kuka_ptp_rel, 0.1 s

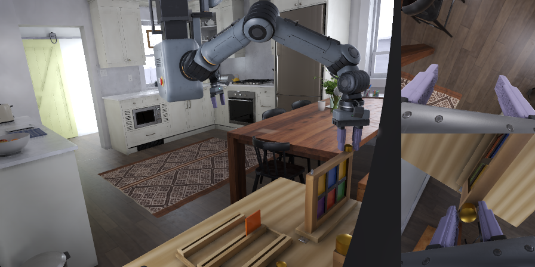R joints -35 120 -4 79 -52 32 31, 404 -665 212, 0 0 -100, -93 38 0, 35. L joints -15 105 6 131 -65 5 -97, 347 388 219, 10 -9 -99, -79 -61 -2, 94. Torso joints 599. Base. Camera -281 -1336 520, 26 93 -26, 95 -29 -8

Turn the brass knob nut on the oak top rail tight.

R: PTP_REL {A1 0.06, A2 1.54, A3 -2.29, A4 0.77, A5 2.96, A6 1.04, A7 -10.03}
